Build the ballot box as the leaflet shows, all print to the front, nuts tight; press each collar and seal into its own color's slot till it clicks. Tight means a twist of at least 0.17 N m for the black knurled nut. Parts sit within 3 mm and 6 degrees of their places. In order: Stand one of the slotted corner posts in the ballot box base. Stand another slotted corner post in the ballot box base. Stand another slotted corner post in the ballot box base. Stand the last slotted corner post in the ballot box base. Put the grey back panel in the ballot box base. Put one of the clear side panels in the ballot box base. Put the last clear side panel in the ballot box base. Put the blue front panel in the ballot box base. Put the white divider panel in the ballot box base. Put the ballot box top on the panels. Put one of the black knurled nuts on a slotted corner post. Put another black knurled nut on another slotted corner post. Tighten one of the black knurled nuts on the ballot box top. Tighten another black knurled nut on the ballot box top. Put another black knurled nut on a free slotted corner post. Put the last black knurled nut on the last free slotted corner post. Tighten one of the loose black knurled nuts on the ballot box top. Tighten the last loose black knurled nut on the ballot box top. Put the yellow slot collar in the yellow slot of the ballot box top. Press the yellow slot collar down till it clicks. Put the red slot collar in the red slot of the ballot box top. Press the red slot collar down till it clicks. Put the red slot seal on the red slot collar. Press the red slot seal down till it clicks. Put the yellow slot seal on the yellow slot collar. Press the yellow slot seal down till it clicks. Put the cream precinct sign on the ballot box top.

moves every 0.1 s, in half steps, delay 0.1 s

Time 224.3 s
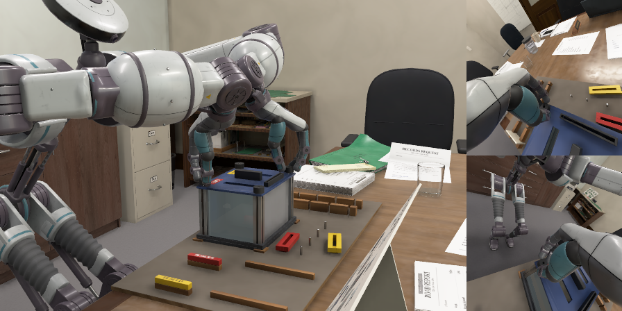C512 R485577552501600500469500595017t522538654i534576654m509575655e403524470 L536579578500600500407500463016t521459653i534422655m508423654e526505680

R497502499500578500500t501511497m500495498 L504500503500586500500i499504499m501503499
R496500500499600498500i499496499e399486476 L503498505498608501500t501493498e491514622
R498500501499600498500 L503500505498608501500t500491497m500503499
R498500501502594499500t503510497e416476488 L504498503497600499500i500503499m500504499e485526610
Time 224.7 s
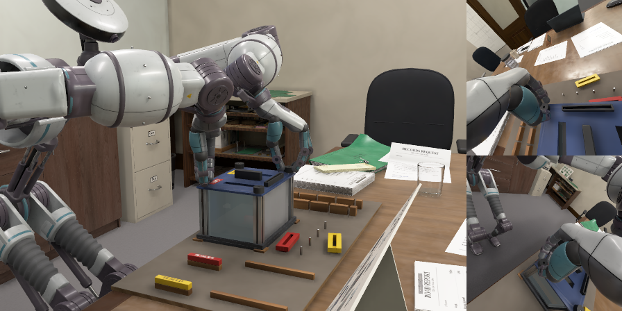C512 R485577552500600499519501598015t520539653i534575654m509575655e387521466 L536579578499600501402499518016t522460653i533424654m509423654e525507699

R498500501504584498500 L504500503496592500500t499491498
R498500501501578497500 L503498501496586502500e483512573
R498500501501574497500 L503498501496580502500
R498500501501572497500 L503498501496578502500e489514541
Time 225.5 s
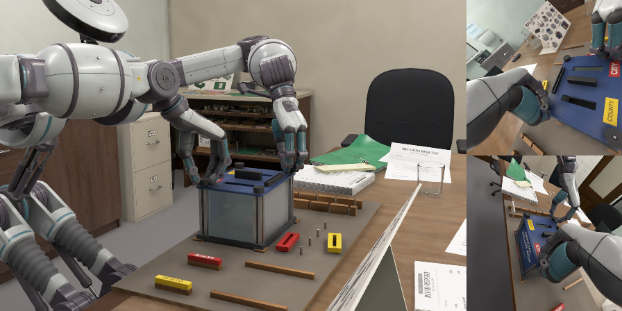C512 R484577552500600500595500530015t521539653i534575654m509575655e376519465 L536579579501600501477499597015t522459654i534424654m509424654e522516718

R501500502500570500500 L504500498499576503500
R501500502498572501500 L502500499499578503500
R501500502498578501500 L501498497499584503500
R501500502497584499500 L501500497501592502500
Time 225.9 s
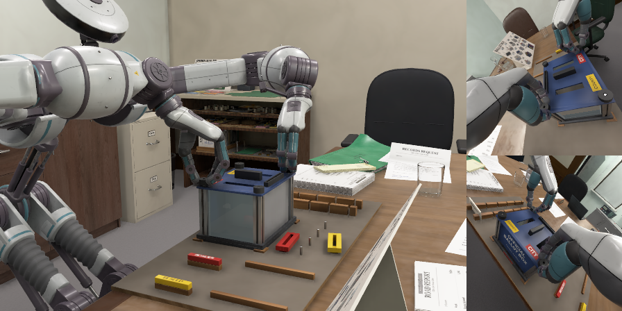C512 R484577552500600501598500482015t521540653i534575654m509576655e386517466 L536579579500600500529500596015t522459654i534424654m509424654e525529712

R501500502497592499500e616464536 L501500497501600502500e524528408
R501500502496598502500 L500500496501606502500
R501500502496600502500e628454557 L500500496501610502500e518508382
R503500501496602502500e617428570 L498500496503612501500e511490378
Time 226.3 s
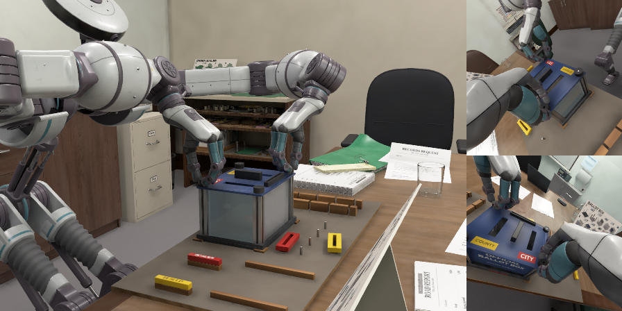C512 R484577552501600502568501426015t522539653i534575654m509575655e408511474 L537579579500600499584501555015t522459654i534424654m509424654e529534693

R503498501496584502500e587410569 L498498496503592501500
R501498502496548502500 L496498497503550501500
Rt504510498 Lt498490497
L497498499504502498500
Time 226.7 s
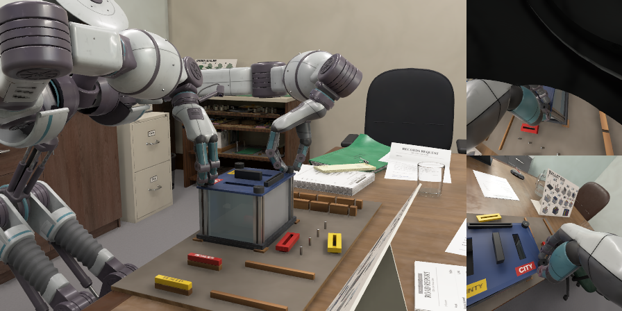C512 R485578552501600501528501404015t522539653i534575654m509575654e419500482 L537579579499600499600501507015t522460654i534424654m509424654e530532680

hold
hold
R502498499t502506499i499498500m500497499 L497498499t499495498i500501499m500502499
R502498499500498500500t500501500i500499500m500499500 L497498499500498500500t500499500i500501500m500501500
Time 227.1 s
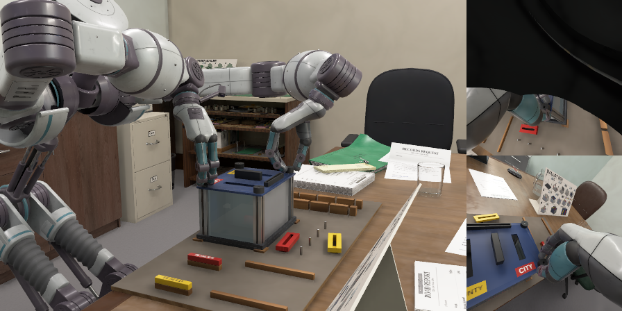C512 R485577552501600500527500404016t522539653i534575655m509575655e420500483 L537579579500600500600500507015t522460654i534424654m509424654e530532680

R502498499500496500500t500499500i500501500m500501500 Lt500501500i500499500m500499500
R500498500500496500500 L499496498500496500500
R500498500500496500500t500500499i500501500m500501500 L499498498t500500499i500498500m500498500
Rt500499500i500502500m500501500 L500498500500496500500t500500499i500498500m500498500
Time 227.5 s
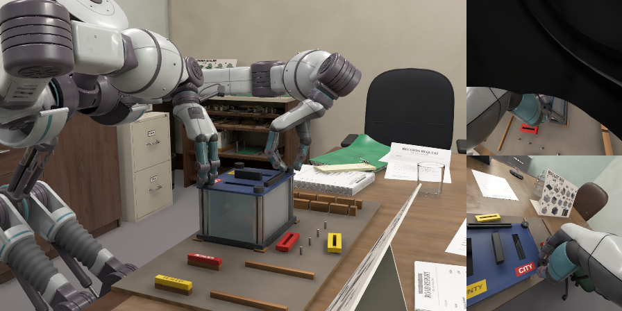C512 R485577552501600500530500404019t522537653i534576655m509577655e419500482 L537578578500600500600500509019t522462654i534423654m509423654e530532680

R500500500500496500500t500496500i500504500m500504500 Lt500504500i500495500m500495500
R500500500500490500500m500505500 L500500500500490500500t500506500i500495500m500496500
R500500500500456500500i500503500e455502477 L500502500500456500500t500504500e496496546
R499500498500418500500t500501500i500502500 L501502502500418500500t500501500i500499501
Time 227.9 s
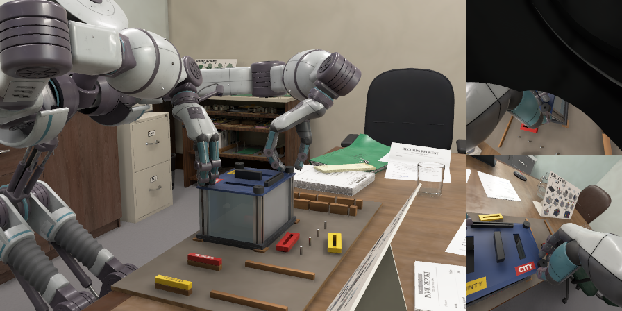C512 R485577552500600500541500409027t522533653i534580655m509581655e416500481 L537579578500600501598500521028t522467653i534418654m509418654e530532683

R497500499502396499500t500501500e381528440 L499498503498396501500e489490614
R496498500502394499500 L496494502496392500500
R497498499504398498500e370544448 L498496501496396500500e478476609
R499500498504402498500t499500500 L499500503496402502500
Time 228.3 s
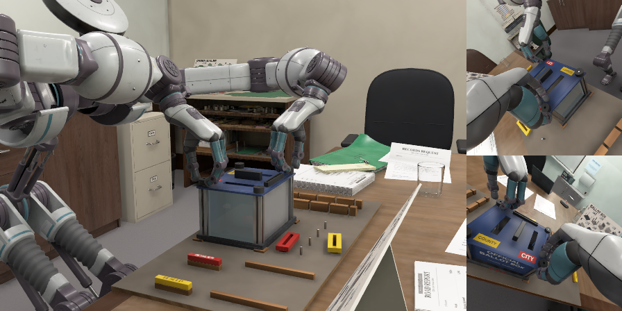C512 R484577552499600499591501458027t522534653i534581655m509582655e393507470 L536578579500600502559499581028t522466653i534418655m509418654e527529704

R501500497504410498500e396540471 L500498500496410500500e474464573
R500500496504418498500 L500500500497418499500
R501498497504424498500 L500498500497424499500
R501498497504426498500e457526490 L498500501497426499500e481456529
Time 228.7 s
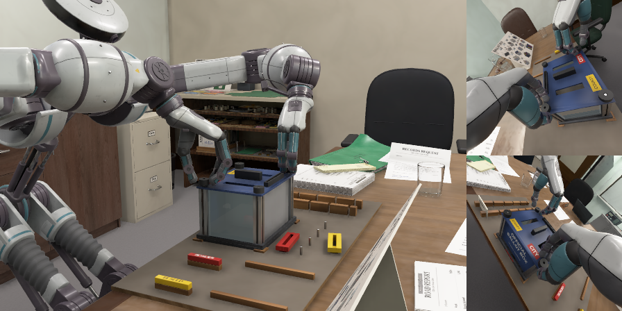C512 R484577552500600498599501516027t521534653i534581655m509582655e378513466 L536578579499600501504499600028t522466653i534418655m509418654e523521716

R502500499504426500500 L500500500497428499500
R502500499504428500500e488518495 L498500501499428498500
R502500499504428500500 L500500500499428498500e499484494
R501500497503428501500 L499500498498428496500
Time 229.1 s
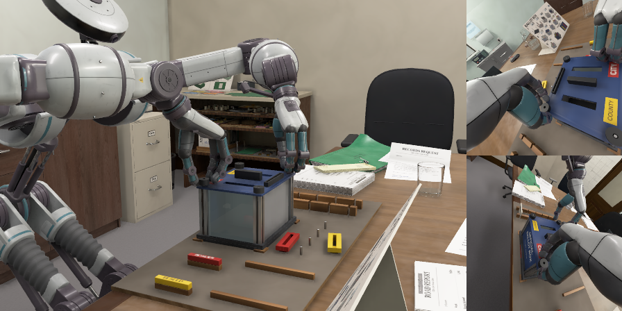C512 R484577552501600499578500562027t521534653i534581655m509582655e375517465 L536578579498600501455499589028t522466653i534418655m509418654e521514717

R504500498503428501500 L501500497499428498500e507486470
R503500501503422501500 L499500498501422497500
R502500499501414502500e566520508 L499500498501416497500e511466432
R502500499501408502500 L501498497501408497500
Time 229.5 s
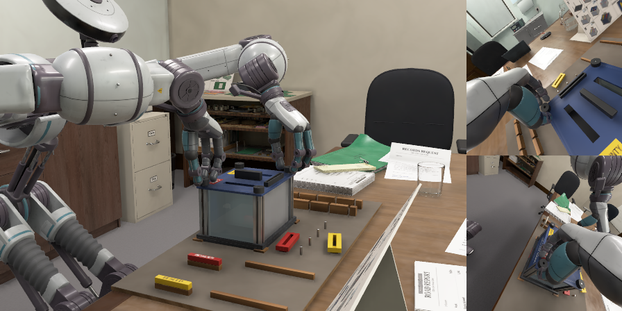C512 R484577552501600499535500594027t521534653i534581655m509582655e384522465 L536579579499600499416499554028t522466653i534418655m509418654e523511709

R503500501501400502500e596512519 L501498497502400499500e515470395
R503502501501394502500 L501500497504394498500e514474379
R503500501499392503500 L501500497504392498500e509476373
R503500501499410503500 L499500498505410497500
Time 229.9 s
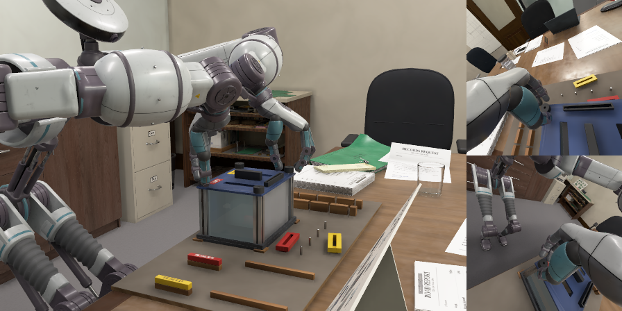C512 R485577551502600500465500594027t521534653i534581655m509582655e403524470 L536578578499600498401498485028t522466653i534418655m509418654e526506689

R501500502499450503500 L499500498505450497500
hold
L498498501
R499498503498500501500 L498498501502500499500
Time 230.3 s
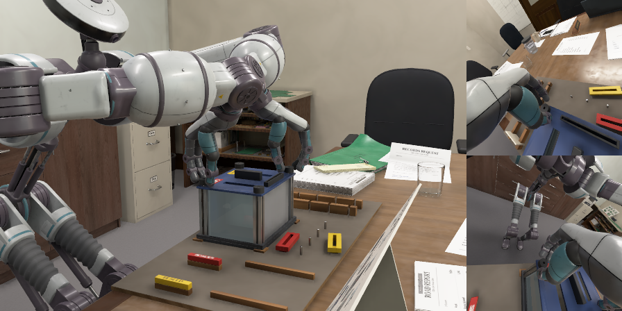C512 R485577552501600500445500584027t521534653i534581655m509582655e410525472 L536578578500600500407500464028t522466653i534418655m509418654e526505681

L500500500
R502500499
hold
hold
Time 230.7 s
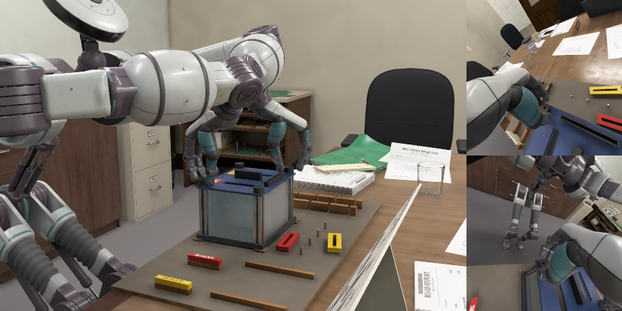C512 R485577552501600500445501584027t521534653i534581655m509582655e410524472 L536578578500600500407500463028t522466653i534418655m509418654e526505680

R500500500t500502500i500498500m500497500 Lt499498500i500503500m500501500
R502500499500502500500t500505500i500495500m500494500 L500500500500502500500t499494500i500506500m500505500
Rt500508500i500492500m500494500 L500502500500504500500t500491500i500506500m500508500
R500500500500504500500t500505500i500494500m500494499 L500502500500504500500t500494500i500506500
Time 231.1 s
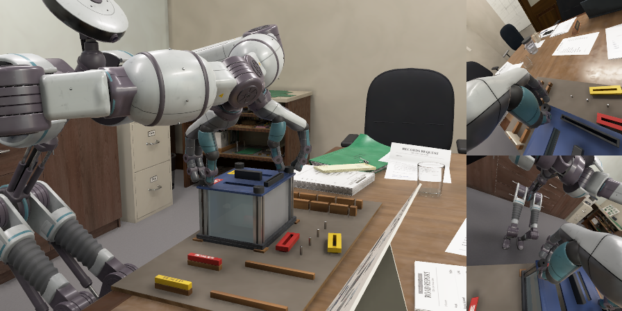C512 R485577552501600500446501584019t521538653i534577655m509577655e410525472 L536578578500600500406500465019t521462654i534423655m509422654e526505681

R500500500500504500500t500500499i500499500m500498499 L501500502500504500500t500500499i500506500m500505500
R500502500500510500500t501503499i499498499m499497499 L501500502500510500500t500495498i499502499m500501499
R500502500500544500500t501508497i499497498m499496498e457494485 L500502500500544500500t501491497i499503498m499502498e497500544
R499500498500582500500t501510498i499495498m499495498 L500502500500582500500t501487497i499504498m499503498
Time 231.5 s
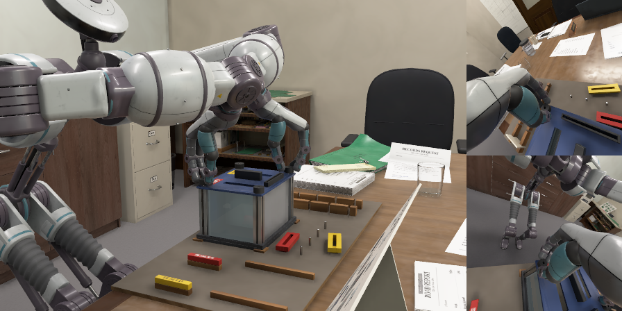C512 R485577552501600500451501587017t521538653i534576655m509576655e409525472 L536579578500600501404500470017t521462653i534425655m509425655e526505682

R497498499500604500500e396488469 L499498503498604501500e490516616
R498500501502608499500 L502498504498608501500
R500500500501602497500e399480481 L504498503498602501500t499490498e485528610
R500498500501596497500 L504500503496596502500e481516592
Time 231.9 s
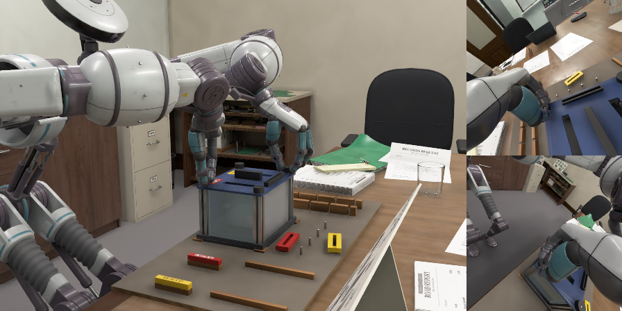C512 R485577552500600499527501596016t521540653i534576654m508575654e387521466 L536579578500600502412499547015t523460653i534425655m508425654e524509705

R500498500501588497500 L503498501496588502500
R500500500503580496500 L503498501496580502500e487518555
R501500502501574497500 L504500500496574502500
R500500500501572497500 L504500500496572502500t498491497e495520527
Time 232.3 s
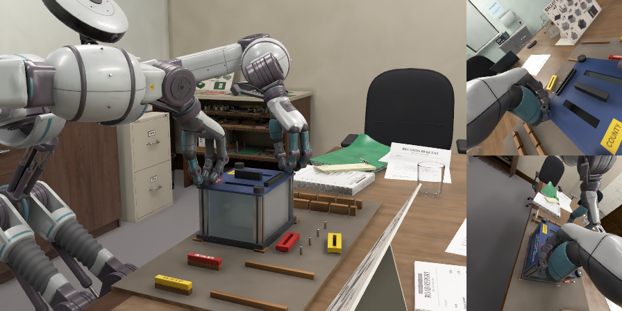C512 R485577552499600500575501566016t521539653i534576654m508575654e376517465 L536579579500600501451499587014t523460654i534425655m508424654e521512716

R501500502499570498500 L504500500496570502500
R501498502499570498500 L504498498498570501500e508542503
R501500502499570498500 L504500498498572501500
R501500502499574498500 L504500498499576503500
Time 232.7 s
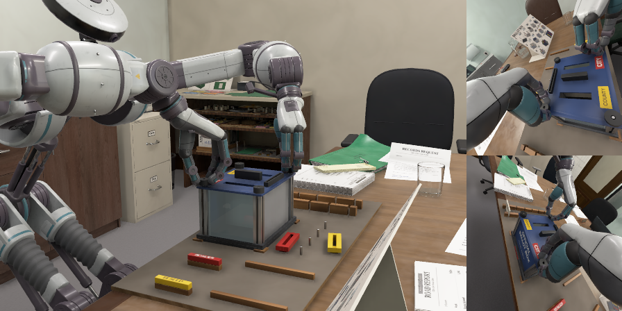C512 R485577552500600500598500522016t521539653i534576654m508574654e376513466 L536579579501600500498500600014t522460653i534426655m508424654e522520717

R501500502499576498500 L504498498499578503500
R501500502498584501500 L503500496501584502500e521538443
R501500502498592501500 L503500496501590502500
R503500501496600502500e621454541 L503498496501598502500t497491498e522530409
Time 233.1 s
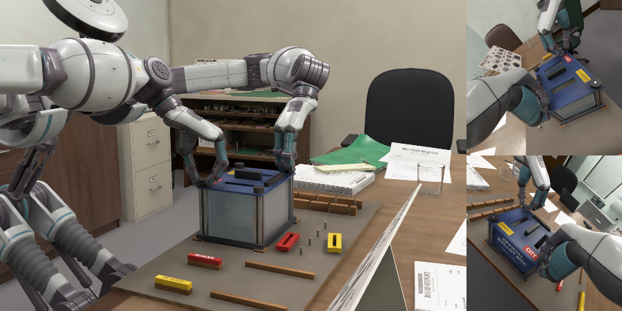C512 R484577552500600502594500465016t520539653i534576654m508575654e389508469 L536579579500600500553500585014t522460653i534426655m508424654e526528707

R503500501496604502500e633452553 L503500496501606502500e522522391
R503500501496608502500m500498499 L500498496503610501500
R503500501496608502500e630466565 L500498496503610501500e513502378
R503500501495586503500 L499500494503586501500
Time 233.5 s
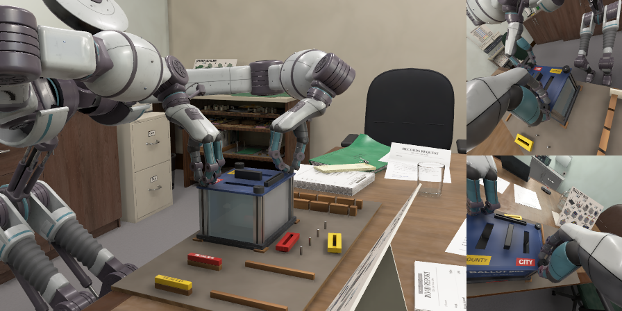C512 R485577552502600503545502411016t520539653i534575654m508575654e413501479 L537579579500600499597501526014t521460654i534426655m508424654e530532686

R503498501495546503500 L498498496503546501500
L498498496
hold
Rt504510497
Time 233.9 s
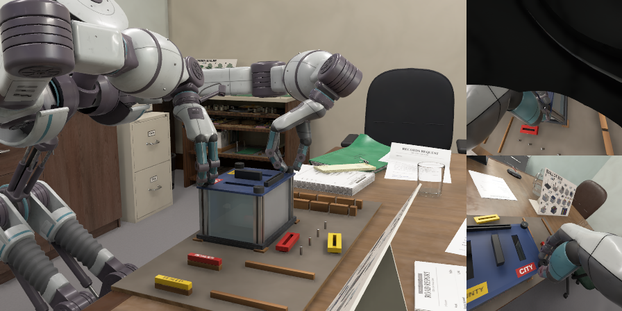C512 R485577552502600501526501404016t519539653i534575654m508575654e419500483 L537579579499600500600501506014t521460654i534426655m508424654e530532680

Rt503507498i499498499 Lt498493498i499503499
R499500498499498503500t501502500i500499500m500499500 Lt499498500i500501500m500501500
Rt500499500i500501500m500501500 L498498496500498500500t500501500i500499500m500499500
R501500497501496502500 L499500498500496500500
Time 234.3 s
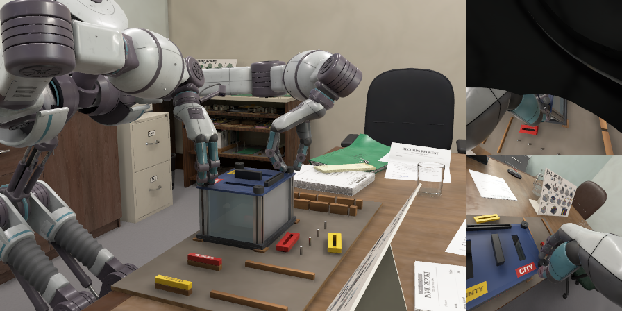C512 R485577552501600501527500404017t519538653i534576654m508575655e419500483 L537579579499600500600501506016t521461654i534425655m508424655e530532680

R500500500i500501500m500502500 L499500498500496500500t500501500i500499500m500499500
R500500500500496500500t500499500i500501500 L499500498500496500500i500499500m500498500
R500500500498496501500t500498500i500503500m500503500 L499500498500496500500t500503500i500496500m500496500
R499500498500496500500t500496500i500504500m500504500 L500500500500496500500t500505499i500493500m500495500
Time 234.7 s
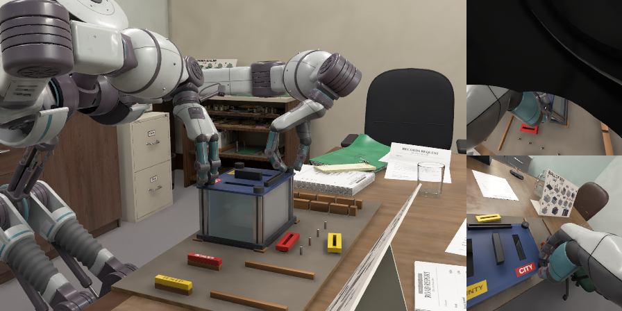C512 R485577552501600501529501404020t519536653i534577654m508577655e419500482 L536578578499600500600501509019t521463654i534424655m508422654e530532680

R500500500500490500500 L500500500500490500500i499493500
R500500500500456500500t501499500i500502500e457504476 L500500500500456500500t500502500i499497500e498494546
R498500501501418502500t502500500i500501500m500501500 L501500502500418500500
R496498500502396499500t502501500i500501500e380528441 L500498504500396500500t500499500i500501500m501500500e490490610
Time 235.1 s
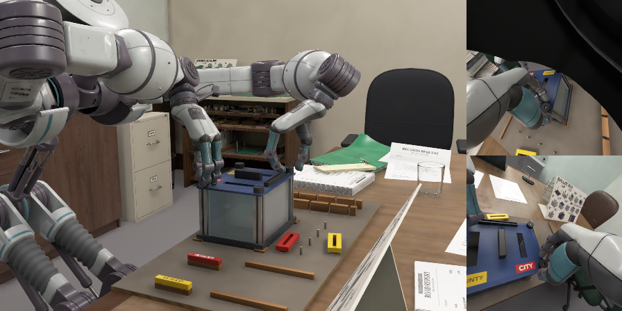C512 R485577552499600500556501417027t520533653i534581654m508581655e411501478 L537579578500600501593500537029t521467654i533417655m508418655e530531688

R496498500502392499500 L496496502497392499500
R496498497502396499500e371544450 L498496501496398500500e478476605
R498500496504402498500 L500498500496402500500
R501500497505410497500e396540471 L501498502496410500500
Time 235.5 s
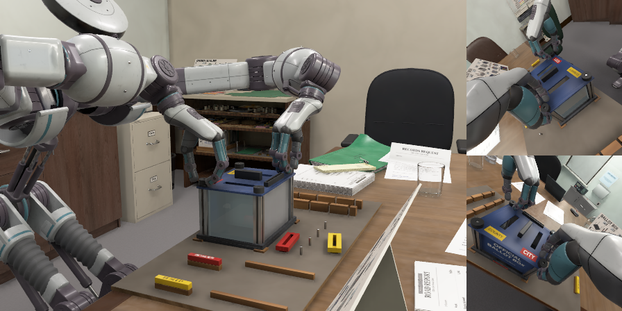C512 R484577552499600499597501475027t521534653i534581654m508581655e388509468 L537579578500600502545499589027t521466653i533418655m509418654e526527708

R501500497505418497500 L498500501496418500500
R502498499504424498500 L498498501497424499500e482454545
R501500497504426498500 L498498501497426499500
R501500497504428498500 L500498500497428499500
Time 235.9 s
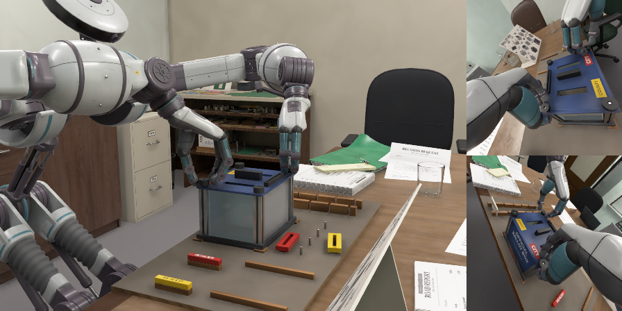C512 R485577552500600499597501523027t521534653i534581654m508581655e378513466 L536579579499600501498499600027t521466653i533418655m509418654e523521716

R501500497504428500500e492516497 L499500498499428498500
R502500499503426501500 L499500498499428498500e498476492
R504500498503426501500 L499500498498426496500
R502502499503426501500 L500500500501424497500
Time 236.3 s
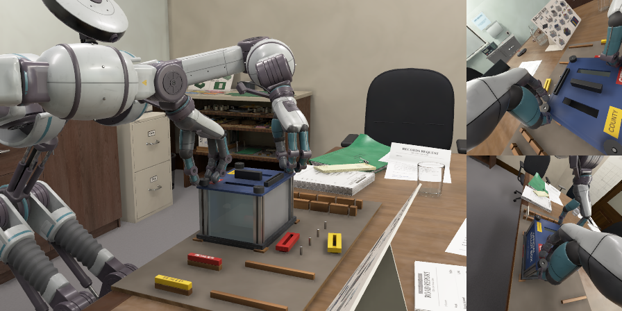C512 R485577552501600499569500572027t521534653i534581654m508581655e377518465 L536579579498600500444499583027t521466653i533418655m509418654e522513716

R503500501503420501500e554522505 L501498497501420497500
R502500499501414502500 L501498497501414497500e513470431
R502500499501406502500 L499500498501406497500
R503500501501398502500 L499498498502400499500e514470393
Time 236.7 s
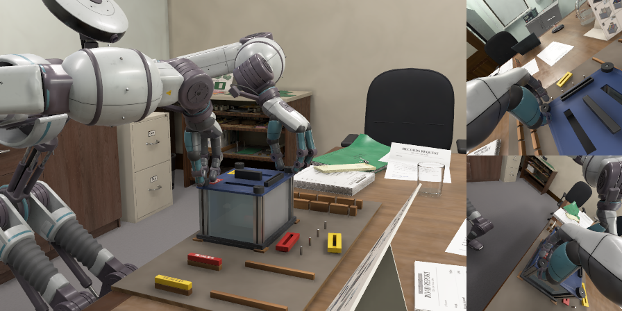C512 R485577551502600499518501598027t521534653i534581654m508581655e388522466 L536578579499600499407499537027t521466653i533418655m509418654e524509704

R503502501501394502500e610516528 L499502498504394498500e512472380
R503500501499392503500 L501500497504392498500
R503498501499414503500e592502533 L501498497505414497500e505486402
R502500504497454504500 L500498500505454497500
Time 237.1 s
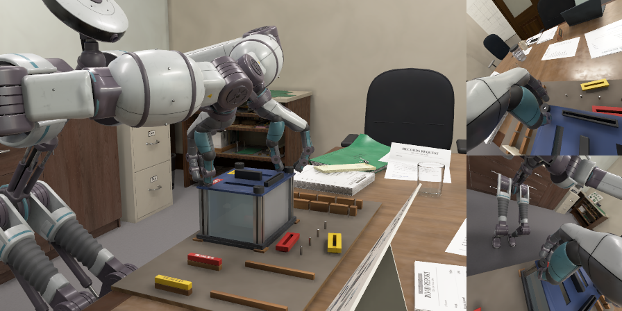C512 R485577551502600501450500587027t521534653i534581654m508581655e408525471 L536579578499600499405498469027t521466653i533418655m509418654e526506683

R499498503497486504500
hold
hold
R502500499500500500500
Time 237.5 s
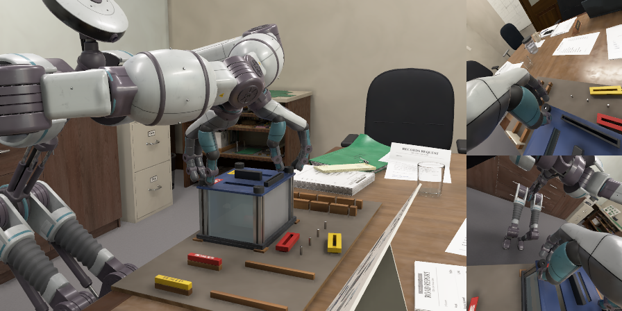C512 R485577552501600500445501583027t521534653i534581654m508581655e410524473 L536578579500600500407500463027t521466653i533418655m509418654e526505681

hold
hold
hold
R500502500t500502500i500499500m501498500 L500500500t500498500i500502500m500502500
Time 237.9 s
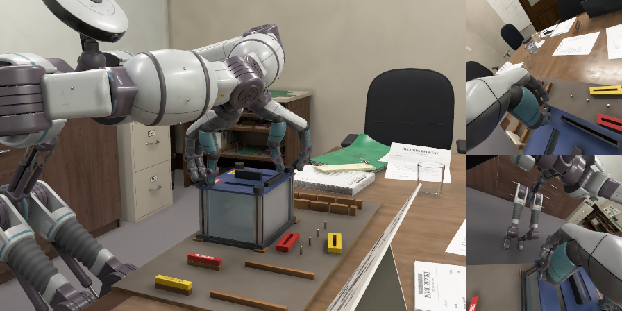C512 R485577552501600500445501583027t521534653i534581654m508581655e410524473 L536578578500600500407500463027t521466653i533418655m509418654e526505680

R500502500500502500500t500506500i500496500m501495500 L500502500500502500500t500495500i500506500m500505500
R500502500500504500500t500509500i500492500m500491500 L500502500500504500500t500492500i500509500m500509500
R500500500500504500500t500505500i500491500m500495500 L500502500t500495500i500506500m500505500
R500500500500504500500t500499500i500496500 L500500500500504500500t500501500i500506500m500505500
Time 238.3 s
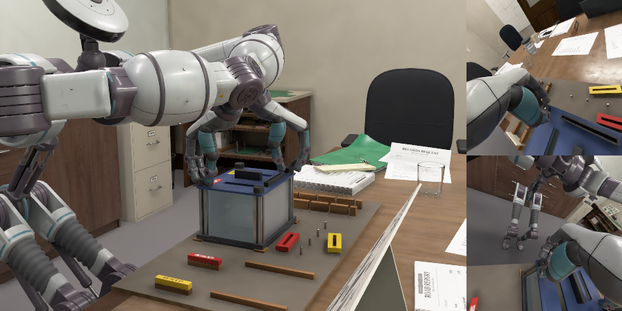C512 R485577552501600500446501584016t521539654i534576655m509575655e410524472 L536579578500600500406500465018t521462654i534425655m510424655e526505681

R500500500500510500500t501503499i499501500m500498499 L500502500500510500500t500496499i500502499m499501499
R500502500500544500500t501508498i499500499m500497498e456496484 L500502500498544501500t500492497i499503498m499503498
R500502500500582500500 L500502500499582503500t501488497i499503498m499503498
R498500501500604500500i499497499e396490469 L499498503500604500500e490514612
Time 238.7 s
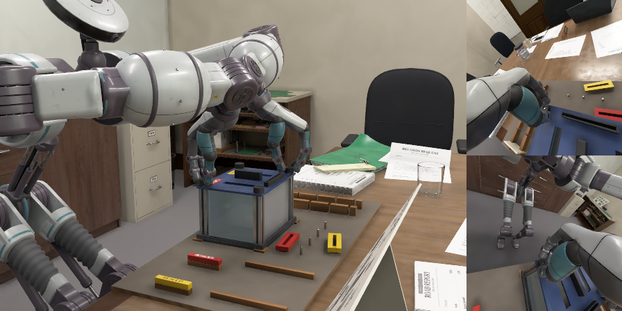C512 R485577552500600499464501593015t521540653i534577655m509575654e407524471 L536579578499600500401500484016t522462653i534426654m509425654e526505684

R498500501502608499500t501507498m499497499 L501498502497608499500t500490498
R498498501501600497500t501508498i499496499e399480481 L501498502497602499500i499504499m500504499e484524608
R500500500501592497500t501509498m500496499 L504500503496592502500e482520591
R501500502501586497500 L503498501496586502500e483512573
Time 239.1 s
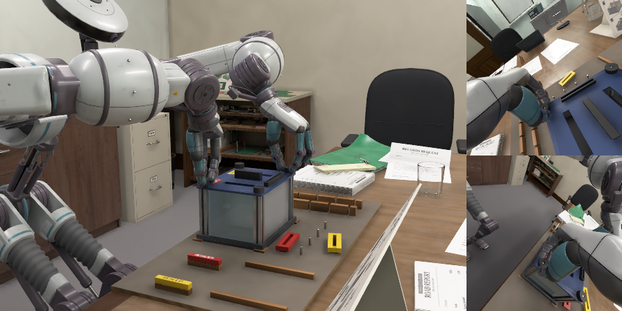C512 R485577552499600499541502591015t521540653i533576654m509574654e384520465 L536579578500600502420499560015t523461653i533425654m508425655e523509709

R501500502501580497500 L503498501496578502500
R499500503501574497500m500497499 L504500500496574502500e492522542
R501500502501570497500 L504500500496572502500
R501500502501570497500e487490502 L504498500498572501500
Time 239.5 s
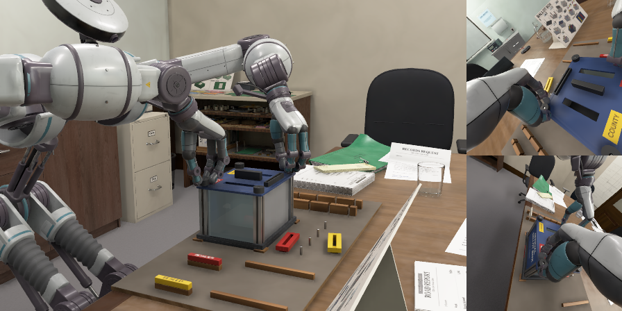C512 R485577552499600500579501562015t521539653i533575654m509574654e377516465 L536579579500600501455499589015t523461653i533425654m508425655e521512716

R501500502499570498500e504514498 L504500500498570501500
R501500502499572498500 L504500498499572503500t498491497e511550490
R501500502497574499500 L504500498499574503500
R501500502497576499500 L504500498499576503500
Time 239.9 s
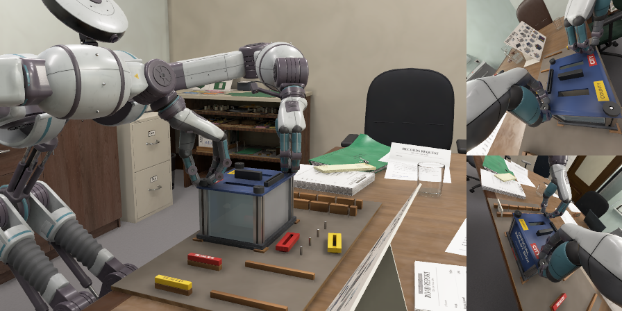C512 R484577552500600501599500510015t520540653i533576654m509574655e378516465 L536579579500600500510500599015t523461653i533425655m508425654e523522716

R501500502497582499500 L504498498501582502500e520538446
R501500502498590501500 L504500498501592502500
R503500501498598501500 L503500496501600502500t497492498e524530408
R504502503496604502500e636462549 L503500496501604502500
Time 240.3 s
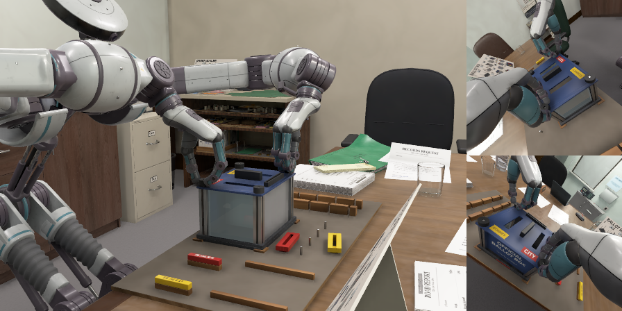C512 R485577552500600503587501451015t520540653i533576654m509575655e394511469 L536579579500600499566500575015t523461653i533425655m508425655e527530703

R503500501495608503500e638460559 L503498496503608501500e518510382
R503500501495608503500e634458568 L501500497503610501500
R503500501495590503500e601444564 L500498496503590501500
R503498501495550503500 L500498496503550501500
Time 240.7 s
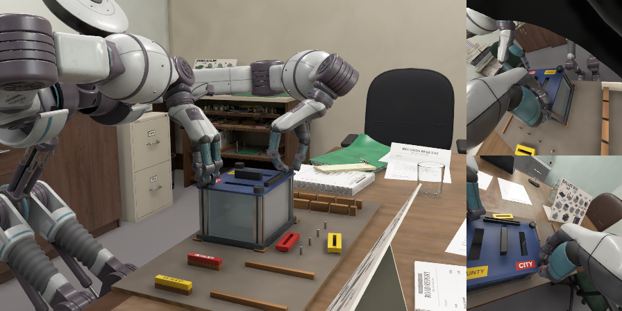C512 R485578552502600502534502406015t519540653i533575654m509575655e417503480 L537579579499600499599501513015t522461653i533425655m508425655e530531683

Rt504509497i500498499
hold
hold
Rt503508498 Lt497493498m500502499
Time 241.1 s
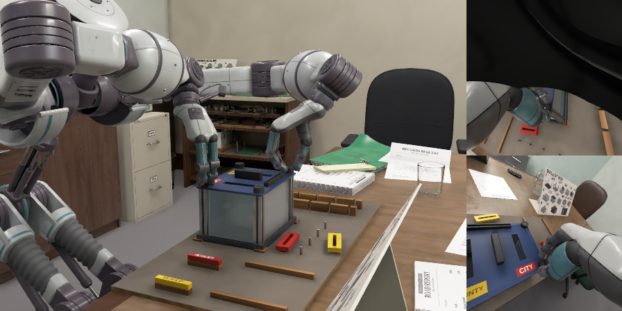C512 R485578552501600501527501404015t520540653i534576654m509575655e420500483 L537579579499600500600501506015t522461653i533425655m508426654e530532680

R502498499500498500500t501503500i500499500m500499500 L499498498502498499500t499497499i500501499m500501499
R502498499500496500500t499500500i500501500m500501500 L499498498500496500500t500501500i500499500m500499500
Rt500499500 L499498498500496500500
R502500499499496503500i500501500m500501500 L500498500500496500500t500501500i500499500m500499500
